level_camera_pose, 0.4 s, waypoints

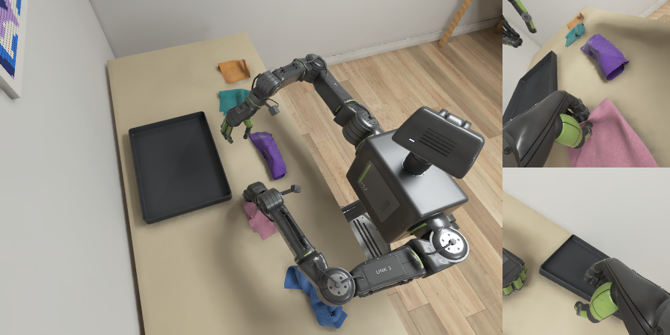R -43 876 663, -5 99 -17, -94 -10 -32, 40, tips 15 19 124, 21 74 125, 4 74 125, -13 75 122, -27 77 109. L 38 1042 489, 2 100 -4, 40 -5 -91, 5, tips 16 -43 119, 21 -61 123, 4 -65 124, -13 -64 122, -28 -66 109. Base. Camera 1835, 0 85 52, 100 0 0
R489719416495599483406490468040t500500500i500500500m500500500r500500500l500500500 L510760372502600496540495409005t500500500i500500500m500500500r500500500l500500500 B500500500

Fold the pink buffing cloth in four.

R489719416495599483406490468039m500499500l500500499 L510761371502600495540495409000t500493499i500506498m500505499r500504500l500505500
